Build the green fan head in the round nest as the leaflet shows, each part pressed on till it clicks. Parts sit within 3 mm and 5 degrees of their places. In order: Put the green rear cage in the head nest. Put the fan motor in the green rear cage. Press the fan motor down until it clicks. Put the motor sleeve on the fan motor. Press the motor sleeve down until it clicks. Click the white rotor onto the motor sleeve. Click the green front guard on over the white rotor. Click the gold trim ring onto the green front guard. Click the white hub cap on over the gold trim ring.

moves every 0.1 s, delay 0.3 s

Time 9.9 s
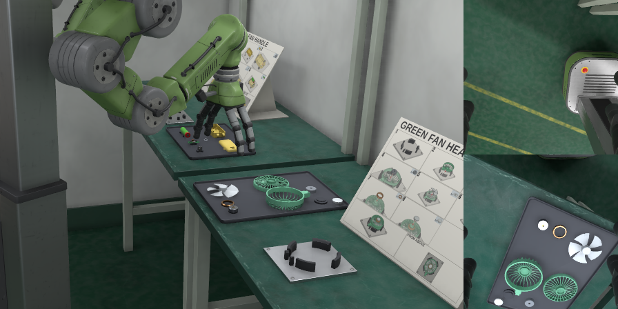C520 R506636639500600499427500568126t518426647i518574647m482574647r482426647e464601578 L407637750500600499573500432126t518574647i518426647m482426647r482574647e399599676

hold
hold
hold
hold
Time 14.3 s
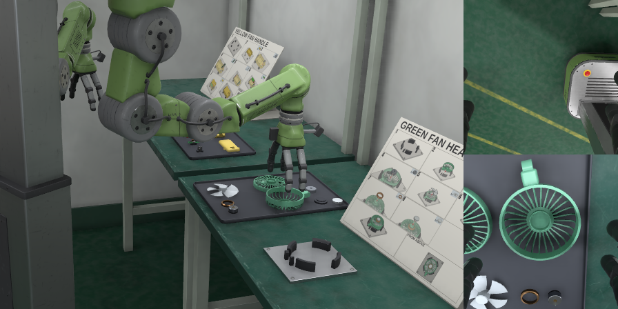C520 R550670661500600499536500407118t518433647i518567647m482567647r482433647e491615611 L398649752500600500577500436126t518574647i518426647m482426647r482574647e392613680

hold
hold
hold
hold
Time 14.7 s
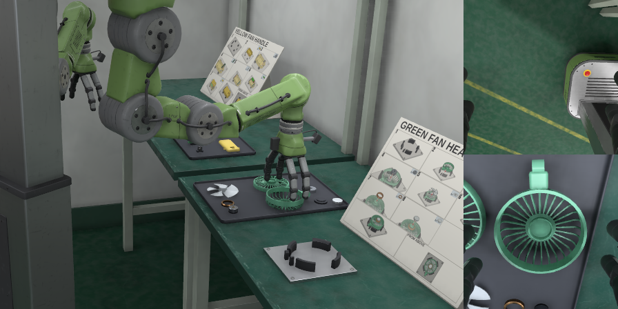C520 R550674661499600500543500410118t518433647i518567647m482567647r482433647e491616611 L398649752500600500577500436126t518574647i518426647m482426647r482574647e392613680

R499499498
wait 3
R500501500t500506500i500496500m500496500r500504500
R500504500
R500507500i500496500m500496500r500504500
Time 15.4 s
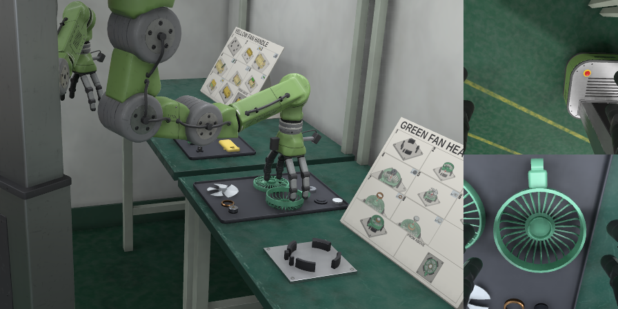C520 R549673661500600500543500410118t518433647i518567647m482567647r482433647e491616611 L398649752500600500577500436126t518574647i518426647m482426647r482574647e392612680

R500508499t500499500
R499508499t500505501i500490502m500490502r500510502
R499507499t500499500i500500499m500500499r500500499
R499505499t500505501i500490501m500490501r500510501
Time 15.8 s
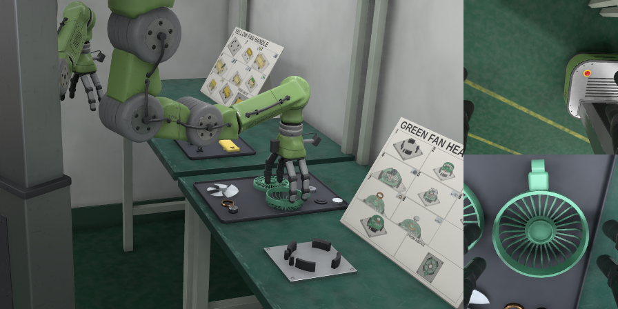C520 R550676661499600500543500410108t518438647i518563647m482563647r482437647e491617611 L398649752500600500577500436126t518574647i518426647m482426647r482574647e392613680

R500504499t500498500i500503499m500503499r500497499
R500502499t500499499
hold
hold
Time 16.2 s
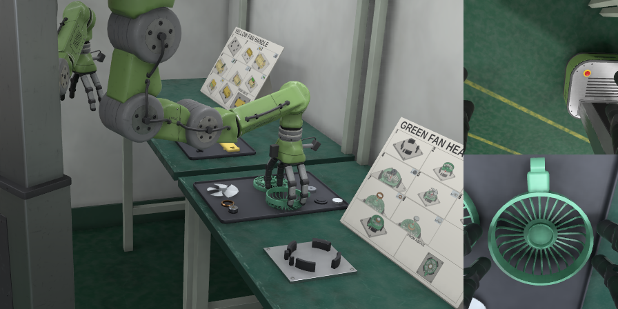C520 R549679661499600500543500410099t518441648i518556648m482556648r482444648e491619611 L398649752500600500577500436126t518574647i518426647m482426647r482574647e392613680

R500500499t500506500i500496500m500496500r500504500
R500501499
hold
Rt500502500i500496500m500496500r500504500
Ri500496500m500496500r500504500
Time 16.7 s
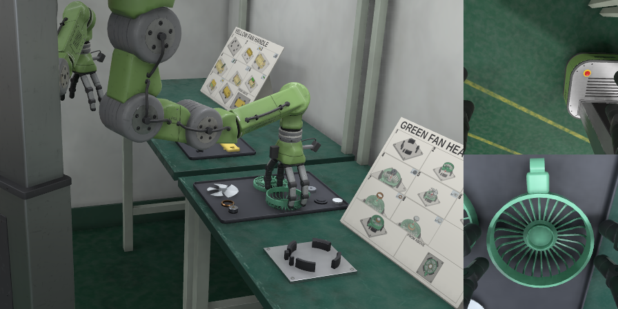C520 R550679661500600500543500410101t518442646i518559647m482559647r482441647e491619611 L398649752500600500577500436126t518574647i518426647m482426647r482574647e392613680

Rt500501500i500496500m500496500r500504500
Rt500502500i500496500m500496500r500504500
R499498500t500503500i500501500m500496500r500499500
R499492499500502500500t500499500i500499500m500499500r500501500
R500484497500506500500t500506500i500489500m500490500r500511500
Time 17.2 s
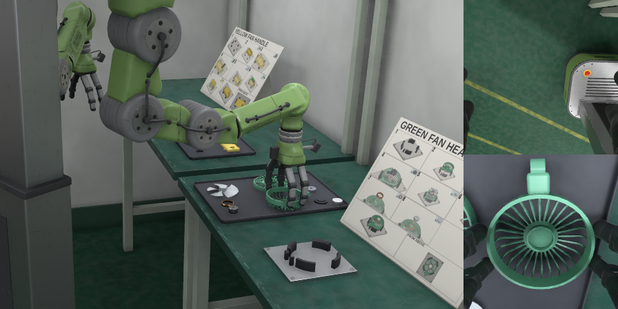C520 R550680661500600500543500410092t518445647i518554647m482554647r482446647e491619611 L398649752500600500577500436126t518574647i518426647m482426647r482574647e392613680

R501476489500515499500t500513501i500479500m500480500r500522500
R501473481500526500500t500518500i500473499m500474499r500528499
R503478472500533500500
R504486466500537501500
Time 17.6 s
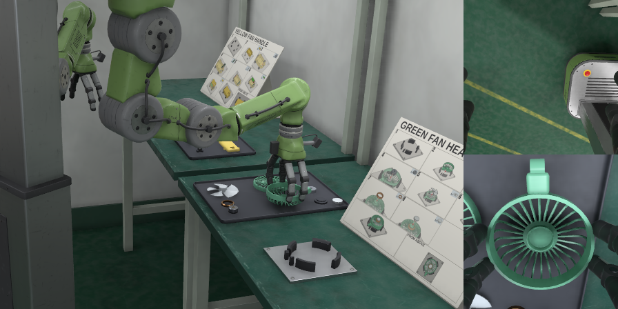C520 R550673659500600500533500406089t519447647i518552647m482552647r482447647e490617610 L398650752500600500577500436126t518574647i518426647m482426647r482574647e392612680

R504493465499539501500
R503497467499539501500
R503499468499539500500
R503500469499539500500
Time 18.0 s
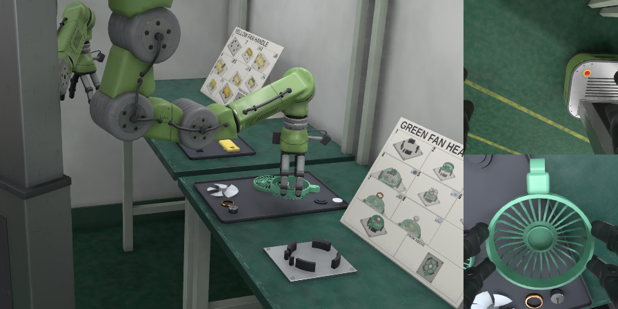C520 R552667646500600501480501402088t519448647i518551647m482551647r482448647e488617604 L398649752500600500577500436126t518574647i518426647m482426647r482574647e392612680

R502500470499539500500
R502500471500539500500
R503500472500539501500
R503500472499538501500
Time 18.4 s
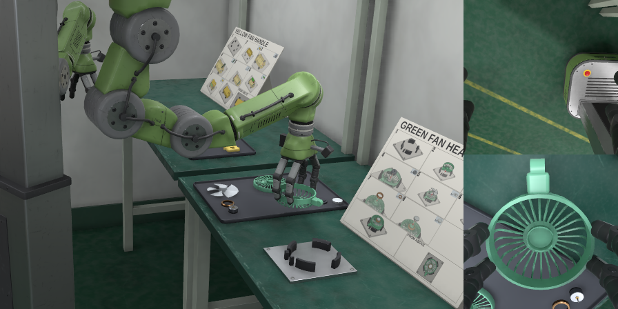C520 R554666633500600500429500430088t519448647i518551647m482551647r482448647e486620600 L398649752500600500577500436126t518574647i518426647m482426647r482574647e392612680

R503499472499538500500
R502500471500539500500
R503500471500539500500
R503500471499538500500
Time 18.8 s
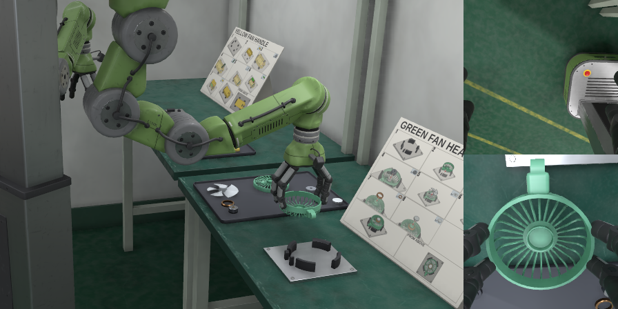C520 R555666623500600500404500474088t519448647i518551647m482551647r482448647e485622597 L398649752500600500577500436126t518574647i518426647m482426647r482574647e392612680

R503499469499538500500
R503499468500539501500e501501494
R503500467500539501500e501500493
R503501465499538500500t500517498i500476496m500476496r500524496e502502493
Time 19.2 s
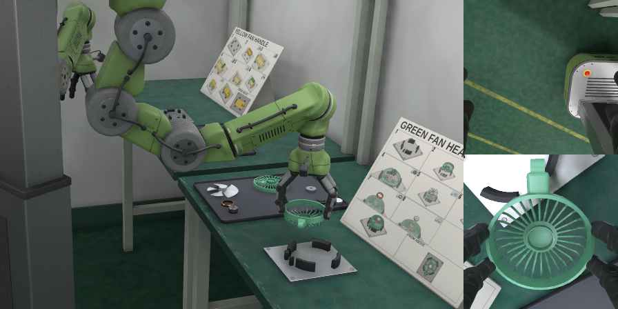C520 R557666609500600500408500538088t519448647i518551647m482551647r482448647e485626593 L398649752500600500577500436126t518574647i518426647m482426647r482574647e392613680

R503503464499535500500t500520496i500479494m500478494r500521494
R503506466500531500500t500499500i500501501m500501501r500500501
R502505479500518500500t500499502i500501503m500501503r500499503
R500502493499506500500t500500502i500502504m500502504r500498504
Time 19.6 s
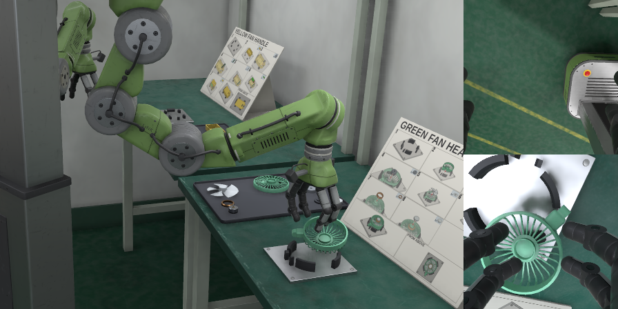C520 R559667596500600500438500578041t519467646i518524645m482524645r482476645e485626591 L398650752500600500577500436126t518574647i518426647m482426647r482574647e392613680

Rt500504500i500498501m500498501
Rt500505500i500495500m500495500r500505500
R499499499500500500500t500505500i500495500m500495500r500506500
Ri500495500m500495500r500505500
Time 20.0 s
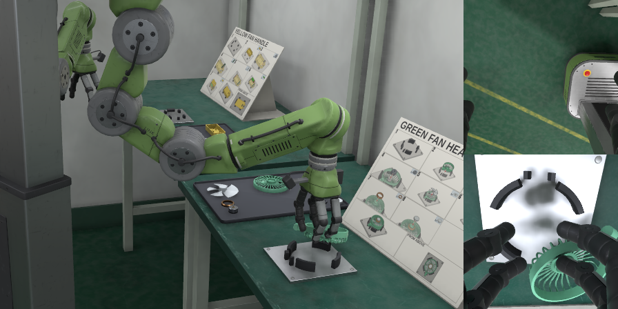C520 R560669589500600500458500591032t519473646i518521647m482521647r482480647e487628589 L399649752500600500577500436126t518574647i518426647m482426647r482574647e392613680

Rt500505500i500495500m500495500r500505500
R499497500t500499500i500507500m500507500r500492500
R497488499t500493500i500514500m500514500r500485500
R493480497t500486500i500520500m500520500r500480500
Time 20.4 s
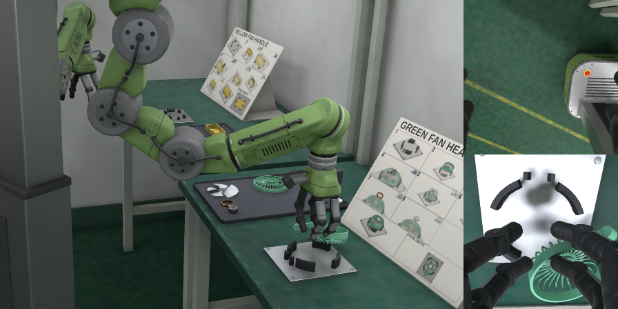C520 R560669589500600500458500591022t519478646i518516647m482516647r482485647e487628589 L398649752500600500577500436126t518574647i518426647m482426647r482574647e392613680

R484484493t500483500i500520500m500520500r500480500
R479493491t500482500i500519500m500520500r500480500
R485498493t500482500i500519500m500519500r500480500
Rt500482500i500519500m500519500r500481500
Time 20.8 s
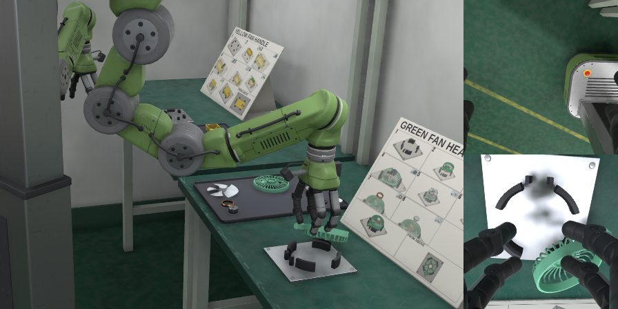C520 R557663587500600500457500591051t519466647i518533647m482533647r482467647e484624589 L399649752500600500577500436126t518574647i518426647m482426647r482574647e392613680

Rt500482500i500519500m500519500r500481500
Rt500481499i500519499m500519499r500481499
Rt500483500i500518499m500518499r500482499
Rt500490500
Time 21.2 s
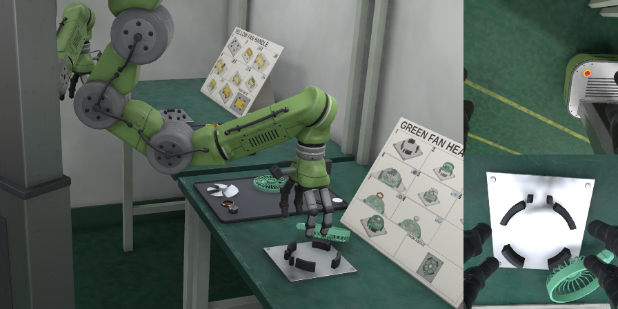C520 R553662585500600500458500591091t519446647i518553647m482553647r482447647e481624589 L398649752500600500577500436126t518574647i518426647m482426647r482574647e392613680

Rt500495500m500506500
Rt500499500
hold
hold
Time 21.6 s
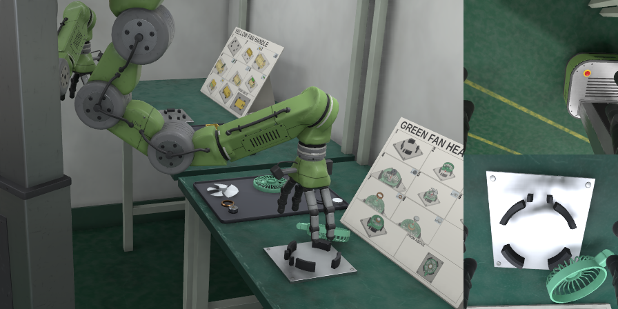C520 R553662585500600500458500591126t519426647i518574646m482574646r482426646e481624589 L398649752500600500577500436126t518574647i518426647m482426647r482574647e392613680

hold
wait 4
R505500508498504499500t500501500i500498500m500499500r500502500
R512500518495509498500t500505500i500494500m500495500r500505500
R520499528491516498500r500505500
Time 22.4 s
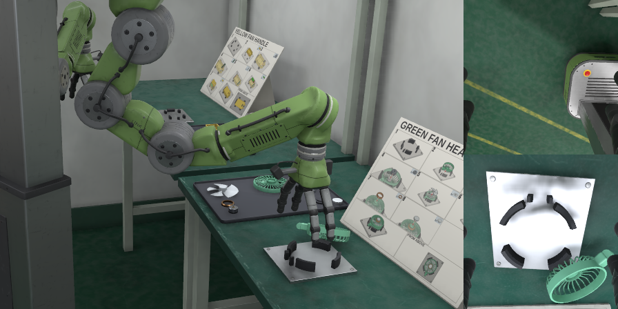C520 R553662585500600500458500591126t519426647i518574646m482574647r482426646e481624589 L398649752500600500577500436126t518574647i518426647m482426647r482574647e392613680

R524499534488522498500t500505500i500496500m500496500r500504500
R527500538485527499500t500502501i500496501m500497501r500504501
R528502538484528500500t500507502i500487503m500488503r500513503
R525506534486525501500t500499500i500498500m500499500r500502500
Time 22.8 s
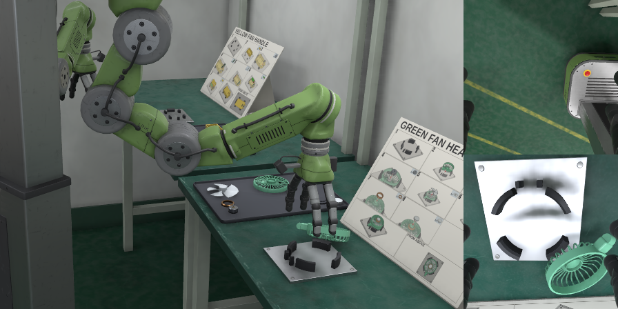C520 R560662595501599490474510596122t519430647i518568646m482569647r482431647e488625593 L398649752500600500577500436126t518574647i518426647m482426647r482574647e392613680

R520511527489520502500t500506501i500491502m500491502r500510502
R512515517492514501500t500498498i500507498m500505498r500494498
R505516508496509500500
R500510501499504500500
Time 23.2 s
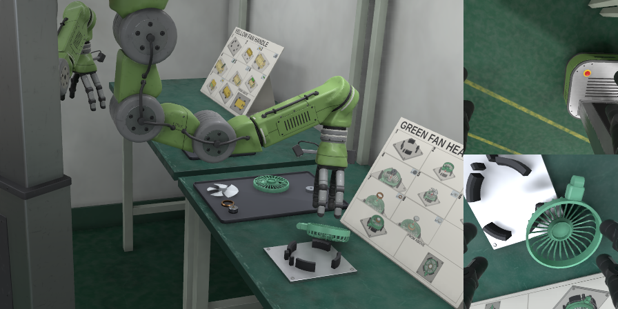C520 R570665610492595468512532594111t519434648i518561648m482563648r482438648e506620605 L399650752500600500577500436126t518574647i518426647m482426647r482574647e392613680

R499503499r500496499
hold
hold
R499502498t500505500i500497500m500498500r500503500
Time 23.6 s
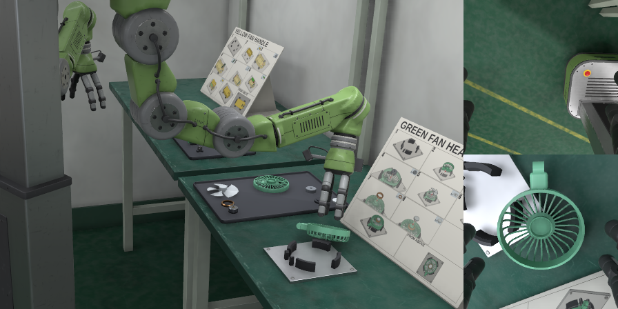C520 R572670614487592463522539590117t519433646i518567647m482566647r482434647e510621607 L399649752500600500577500436126t518574647i518426647m482426647r482574647e392613680

R499505497i500494500m500496500r500505500
R498508495i500495500m500496500r500505500
R498509495t500500501i500498501m500499501r500502501e497505498
R497509495t500506502i500490502m500491502r500509502e497504498
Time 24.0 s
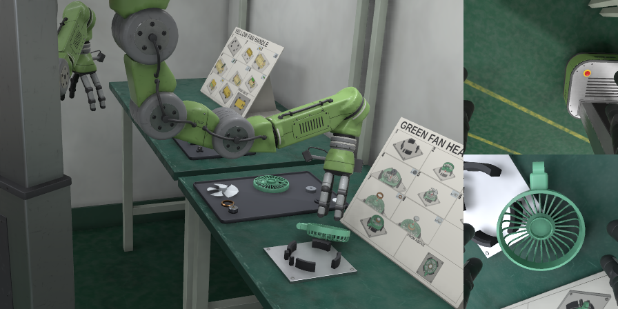C520 R572670613487592464522538590116t519434646i518567646m482567647r482433647e509622607 L398649752500600500577500436126t518574647i518426647m482426647r482574647e392613680

R498509496t500500501i500499500m500500499r500501500e497503498
R498507497t500505501i500490501m500491501r500510501e498502499
R498505498t500498499i500505499m500503499r500497499e498501499
Ri500504499m500502499e498501500
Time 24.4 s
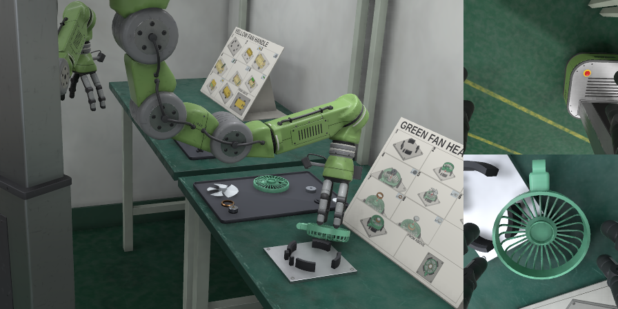C520 R572674612487592464522538590107t519438647i518561647m482562648r482439648e508624606 L398649752500600500577500436126t518574647i518426647m482426647r482574647e392613680

hold
Rr500497499
hold
R499500499t500505500i500497500m500498500r500501500
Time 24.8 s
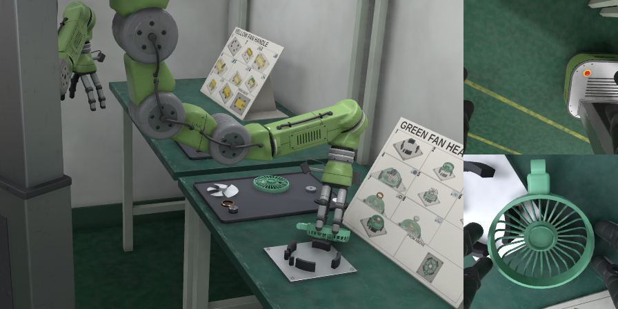C520 R572677611487592464522538590105t519439647i518560647m482560647r482441647e508625606 L398649752500600500577500436126t518574647i518426647m482426647r482574647e392613680

Rt500506500i500495500m500495500r500504500
R500500499i500495500m500495500
R500500499i500495500m500495500r500504500
Ri500495500m500495500r500504500
Rt500501500i500495500m500495500r500504500
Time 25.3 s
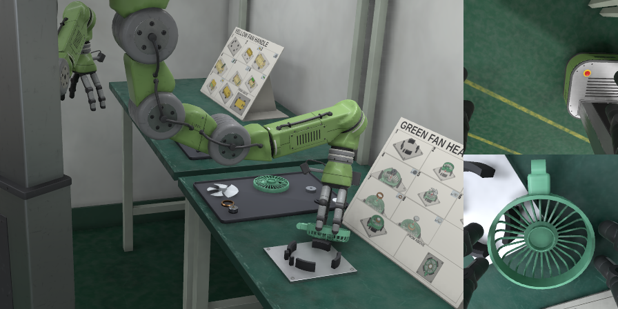C520 R572677611487592464522538590098t519443647i518558647m482558647r482441647e508625606 L398649752500600500577500436126t518574647i518426647m482426647r482574647e392613680

Rt500502500i500495500m500495500r500504500
Rt500503500i500495500m500495500r500505500
Rt500499500i500499500m500499500r500501500
Rt500505501i500489501m500490501r500510501
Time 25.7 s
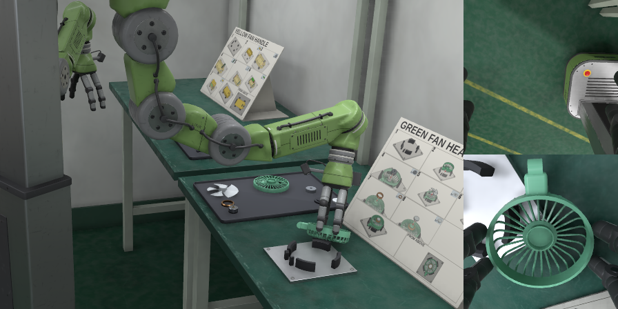C520 R572677611487592464522538590092t519445647i518553646m482553646r482445647e508625606 L398649752500600500577500436126t518574647i518426647m482426647r482574647e392613680

R499498499t500513500i500480500m500480500r500520500
R499493499500499499500t500518500i500473498m500473498r500528499
R498487498502497499500r500528499
R493479491506491498500
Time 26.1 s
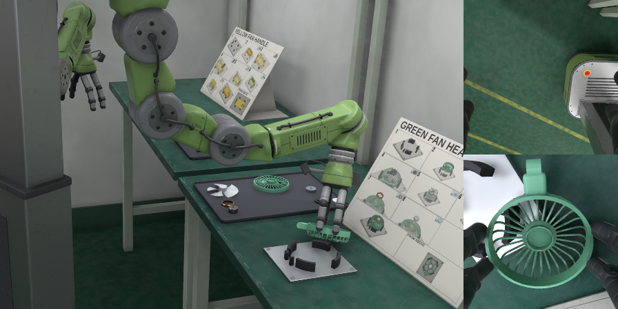C520 R572677611487592464522538590089t519446647i518551647m482551647r482446647e508625606 L398649752500600500577500436126t518574647i518426647m482426647r482574647e392613680

R487475480510485498500
R482481467514478498500
R478490458518473498500
R478499458517474499500
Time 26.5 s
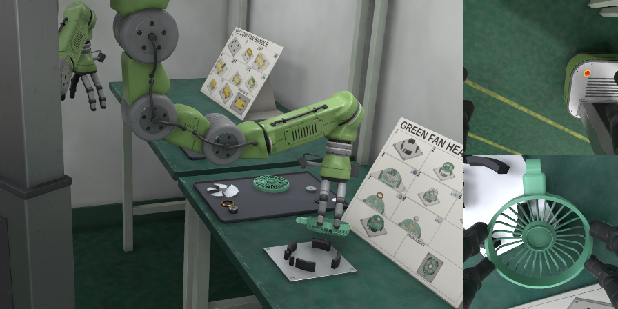C520 R569669607494595471511530595087t519447647i518550647m482550647r482446647e501624601 L399649752500600500577500436126t518574647i518426647m482426647r482574647e392612680

R482506464514478501500
R489513476510484502500
R495515487506491502500
R498511494502496501500
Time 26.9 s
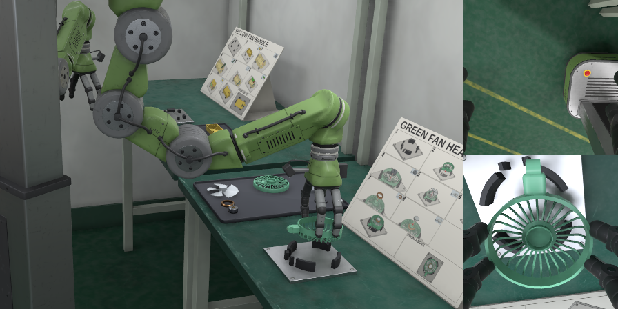C520 R562667592502600492478508597087t519447647i518550647m482550647r482446647e489628592 L398649752500600500577500436126t518574647i518426647m482426647r482574647e392612680

hold
hold
hold
hold
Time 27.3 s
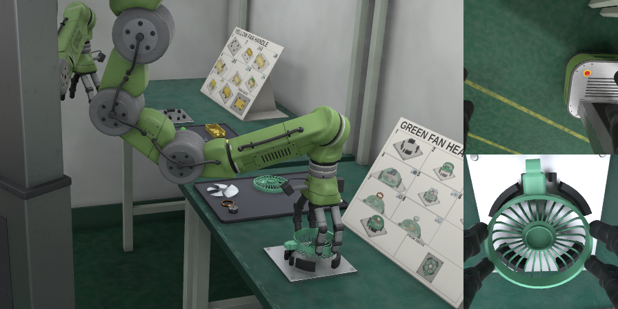C520 R561673587500600500466500594087t519447647i518550647m482550647r482446647e486630589 L399649752500600500577500436126t518574647i518426647m482426647r482574647e392613680

hold
R500500501500502500500
R500502502500503500500
R499503501
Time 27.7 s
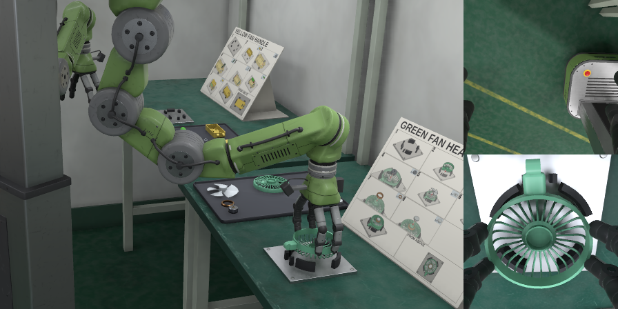C520 R560673587500600500466500594087t519447647i518550647m482550647r482446647e486630589 L398649752500600500577500436126t518574647i518426647m482426647r482574647e392613680

R499504500
R499505500
R500505500
R500505499
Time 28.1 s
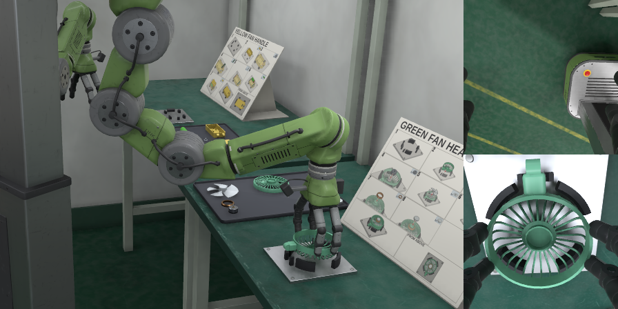C520 R560674588500600500468500595087t519447647i518550647m482550647r482446647e486631589 L398649752500600500577500436126t518574647i518426647m482426647r482574647e392613680

R499506499
R499506500
R499505500
R499504500
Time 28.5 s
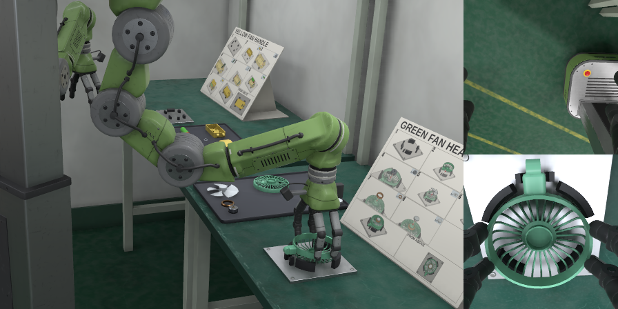C520 R560677588500600500468500595087t519447647i518550647m482550647r482446647e486632589 L398649752500600500577500436126t518574647i518426647m482426647r482574647e392613680

R499505499t499513500i500481499m500482499r500521500
Rt500504500i500494500m500494500r500507500
Rt500499500i500501500m500500501r500499500
Rt500499500i500501500m500501501r500499500
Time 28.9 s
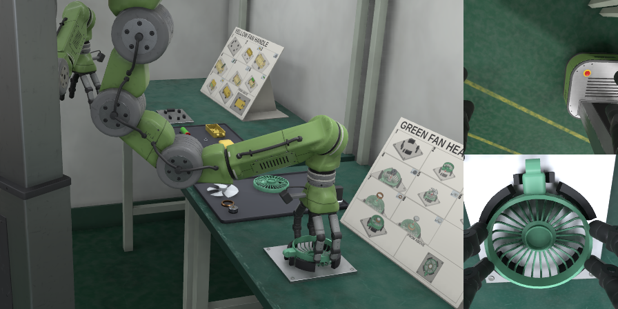C520 R561678588501600501468500595087t519447647i518550647m482550646r482446647e485632589 L398649752500600500577500436126t518574647i518426647m482426647r482574647e392613680

R499504500t500498500i500502500m500502501r500498500
Rt500498500i500502500m500503500r500498500
Rt500495500i500506500m500508500r500495500
Rm500510501
Rt499497500m500511501r500498500
Rm500505500r500501500
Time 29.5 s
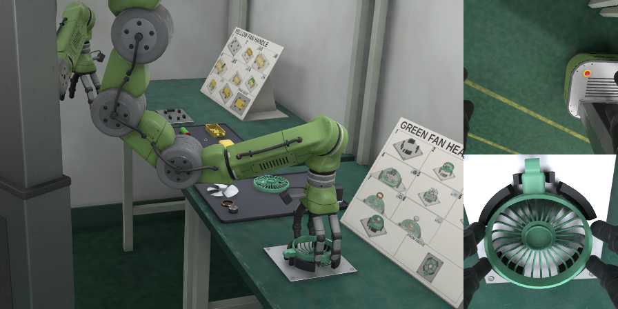C520 R561678588501600501468499595093t519444647i518553646m482551646r482443646e485632589 L398649752500600500577500436126t518574647i518426647m482426647r482574647e392613680

Rt499501500m500499500
hold
Rm500498500
Rt500502499r500502500
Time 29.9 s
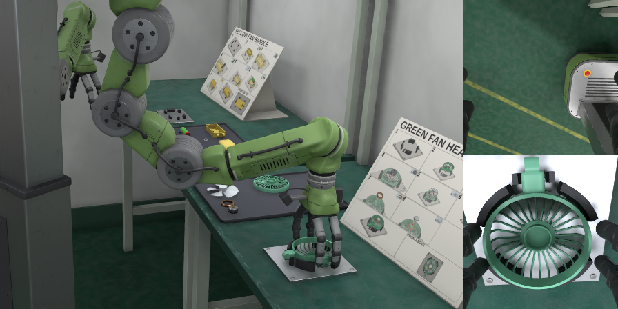C520 R561679588500600500468500595103t518439647i518558646m482561647r482440646e485633589 L399649752500600500577500436126t518574647i518426647m482426647r482574647e392613680

Rt501502500
R499498499i500502500r500501501
R499489499
R499479502i500501500
R495476514500497502500
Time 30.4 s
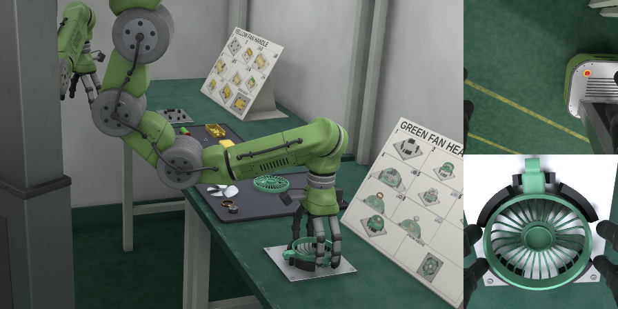C520 R560679588500600500468500595102t518440646i518558646m482560646r482440646e485633589 L399649752500600500577500436126t518574647i518426647m482426647r482574647e392613680

R491479527499492504500t500502500i500497500m500497500r500502499
R487488539498487506500t500508500i500491500m500491500r500507499
R484496546497484507500t500511500i500488500m500488500r500511499
R480500548496481508500t500510500i500488500m500488500r500512500
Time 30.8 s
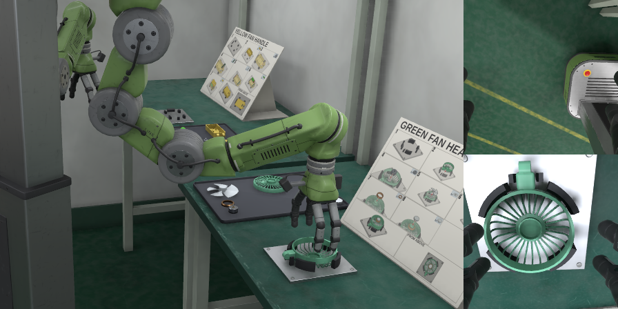C520 R558670594498600499463500593101t519442647i518559647m482559647r482441647e486628591 L398649752500600500577500436126t518574647i518426647m482426647r482574647e392613680

R477501546496479508500t500506500i500488500m500488500r500513500
R474503543495478508500t500504500i500488500m500488500r500513500
R471505540494478508500t500504500i500488500m500488500r500512500
R467505538493478508500t500506500i500488500m500488500r500512500
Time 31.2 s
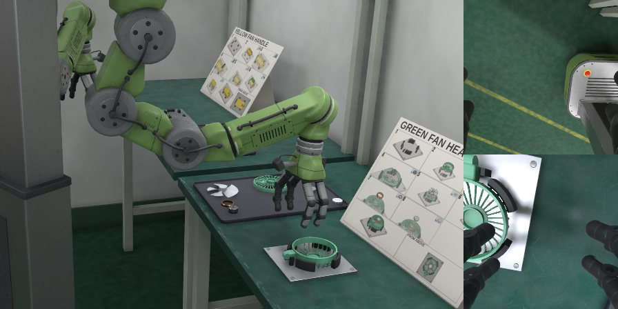C520 R549669613488599490439501579076t519453647i518545646m482545646r482454646e485623596 L399649752500600500577500436126t518574647i518426647m482426647r482574647e392613680

R464505536493479507500t500508500i500495500m500495500r500505500
R461506533493480506500t500511500i500495500m500495500r500505500
R459505529494481505500t500501500i500498500m500498500r500502500
R461503525495485504500t500503500i500491499m500491499r500509499
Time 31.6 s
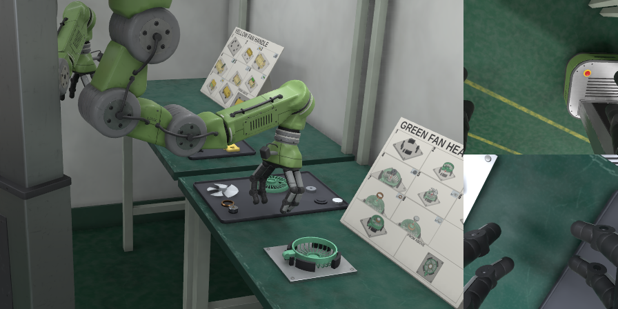C520 R535671630484595474417501555057t519460647i518532647m482532647r482468646e482618601 L398649752500600500577500436126t518574647i518426647m482426647r482574647e392613680

R466502520496489503500t500502500i500499500m500499500r500502500
R476501513497492502500t500505500
R486501507499495502500t500505500e498492504 Le500501501
R495501503500498501500t500502500i500497500m500497500r500502500
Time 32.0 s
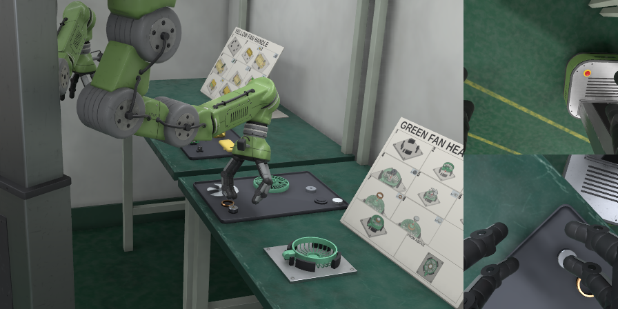C520 R518673640487591462406501534046t519465647i518527646m482527646r482473646e478615604 L398649752500600500577500436126t518574647i518426647m482426647r482574647e392613680

Rt500505499i500490498m500490498r500509498
R500500499t500501500i500501500m500501500r500499500
Rt500501500
Rt500502500i500500501m500500501r500500501
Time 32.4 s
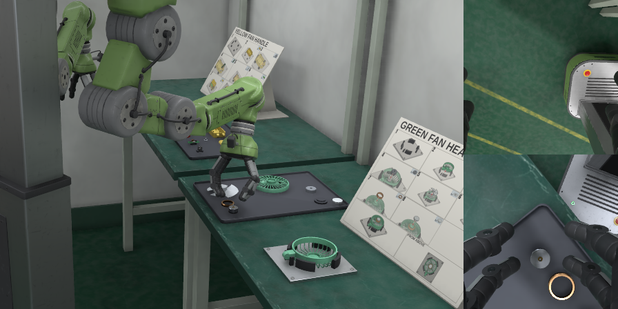C520 R514673642488591460404500529041t519469646i518526646m482526646r482474646e477613605 L398650752500600500577500436126t518574647i518426647m482426647r482574647e392613680

R500503499t500505500
R500506500
R501509500t500501500i500499500m500499500r500501500
R501510499t500504499i500493498m500493498r500507498
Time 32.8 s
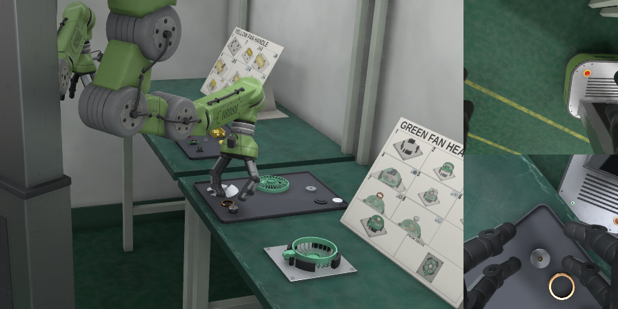C520 R514673642488591460404500529039t519472646i518527647m482527647r482473646e477613605 L398649752500600500577500436126t518574647i518426647m482426647r482574647e392613680

R500510499t500501500i500499500m500499500r500501500
R500510499t500503499i500496499m500496499r500504499
R500508499t500500501i500503501m500503501r500497501
R499506499
